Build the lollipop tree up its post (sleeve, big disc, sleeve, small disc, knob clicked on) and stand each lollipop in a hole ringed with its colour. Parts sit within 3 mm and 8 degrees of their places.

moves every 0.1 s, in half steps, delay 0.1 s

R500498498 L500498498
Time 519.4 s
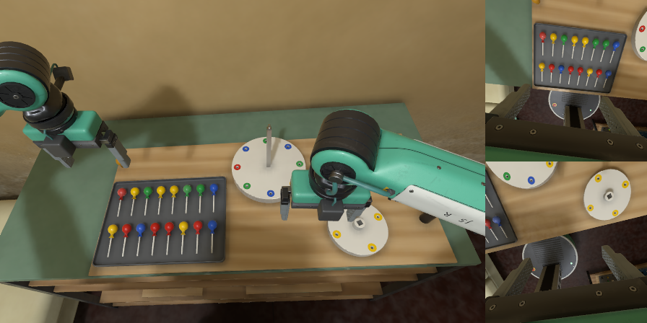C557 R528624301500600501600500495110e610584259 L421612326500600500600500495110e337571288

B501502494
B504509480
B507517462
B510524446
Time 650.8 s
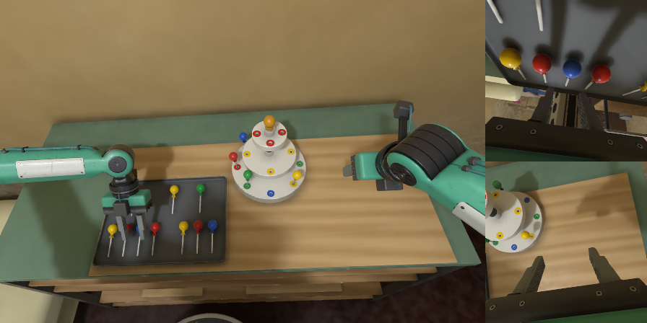C557 R559632330499589545600499502070e604571224 L417677309501577436600499501038e330608318

L502514495
L501528493500498500483
L501534493
L500532496
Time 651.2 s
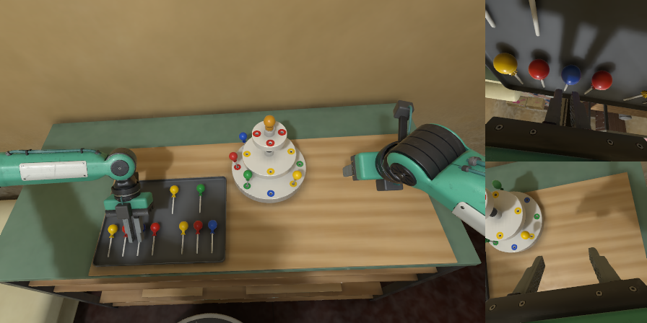C557 R559632329499589545600499502070e604571224 L417680308502577436600499502014e331610319

L501522497
L501510497
hold
L499500498
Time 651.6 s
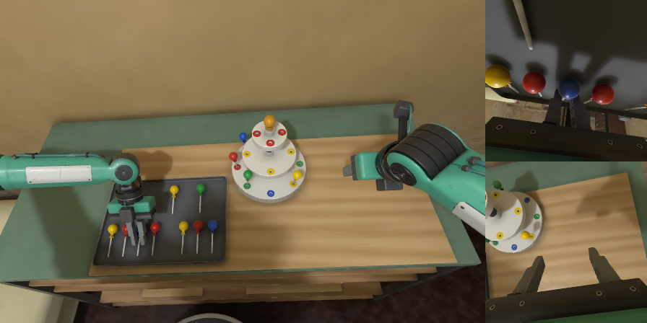C557 R559632330499589545600499502070e604571224 L417685308502577436600499502014e332612319

L499500498500500500495
hold
hold
hold
L499500498500500500493
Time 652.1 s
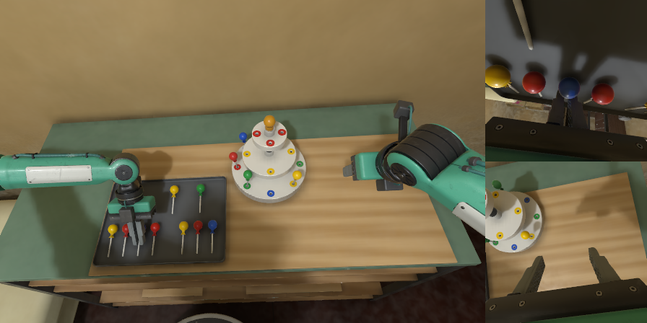C557 R559632329499589545600499502070e604571224 L417685308502577436600499502007e332612319

hold
hold
hold
L501486497
L505458497503500501500
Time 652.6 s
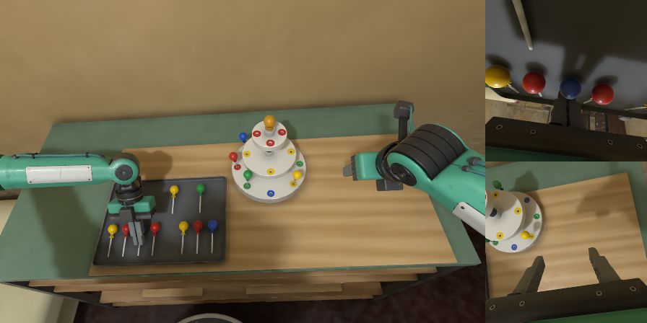C557 R559632329499589545600499502070e604571224 L417685308502577436600499502002e332612319

L525440500512498500500
L556444498525498500500e528466526
L571462497531498499500e542472534
L564480499527498499500
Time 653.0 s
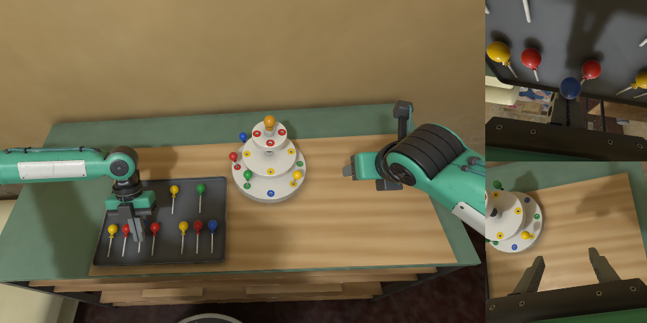C557 R559631329500589545600499502070e604571224 L423676308502582443600499503002e333608321

L539492501518498499500
L516498500
hold
hold
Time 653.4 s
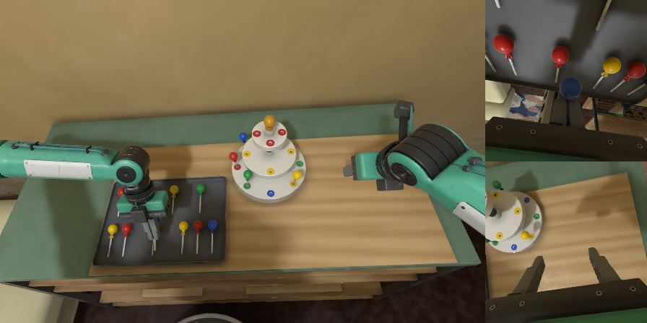C557 R559632330499589545600499503070e604571224 L432673308503589455600499504002e339605325

hold
L518498499509500500500
L538498499518498499500
L564496501528498501500
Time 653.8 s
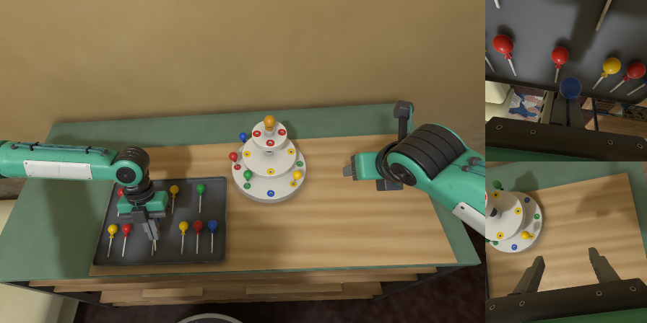C557 R559632330500589545600499502070e604571224 L433674308504590456600498504002e340605326

L581496505536498498500
L590494510540498498500
L587494513540498498500
L588494518540498498500e606476535
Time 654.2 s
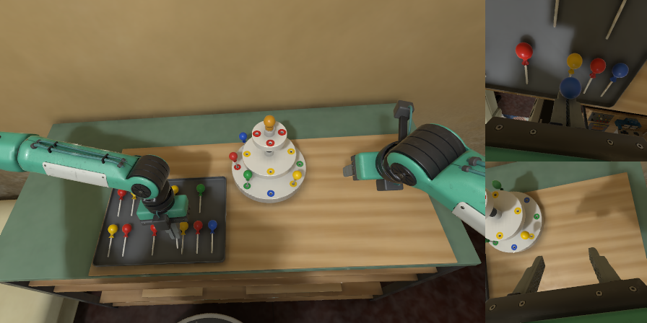C557 R559632330500589545600499502070e604571224 L449673309504598478600497505002e355603333

L587494520540498498500
L589492524541498500500
L586492528541498500500
L586490532540498498500
